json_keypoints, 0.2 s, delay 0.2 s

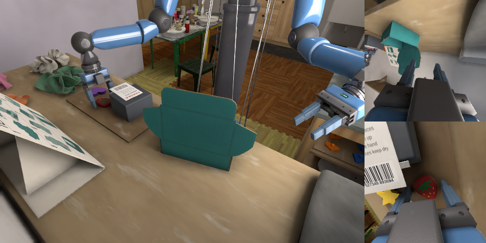R 482 -441 806, 9 18 -98, 89 -45 0, 78. L 572 263 938, 55 -67 -50, 78 63 0, 48. Base. Camera 1056 85 1286, -73 -24 -64, -32 95 1
{"right": {"points": [470.4, -462.8, 923.2, 437.7, -418.4, 805.9, 525.3, -462.9, 805.7]}, "left": {"points": [506.6, 343.7, 998.5, 598.5, 284.9, 938.1, 545.6, 241.8, 938.1]}, "base": [0.0, 0.0, 0.000]}

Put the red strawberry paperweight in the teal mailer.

{"right": {"points": [470.2, -462.9, 923.3, 440.3, -419.8, 806.0, 522.5, -461.6, 805.9]}, "left": {"points": [506.5, 343.7, 998.7, 598.4, 284.8, 938.2, 545.6, 241.8, 938.2]}}
